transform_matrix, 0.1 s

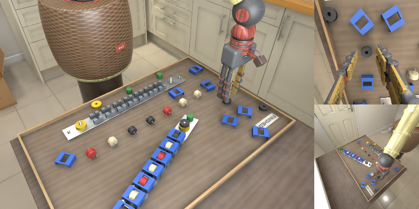R 711 12 59, -1 0 -100, -31 -95 0, 44. Base. Camera 940 -641 599, -48 57 -67, 78 63 -2
matrix: 0.950 -0.311 -0.006 0.711 -0.311 -0.950 0.002 0.012 -0.006 0.000 -1.000 0.059; gripper: 0.044
base: 0.000 0.000 0.000

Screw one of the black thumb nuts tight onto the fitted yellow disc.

matrix: 0.950 -0.311 -0.006 0.711 -0.311 -0.950 0.002 0.013 -0.006 0.000 -1.000 0.056
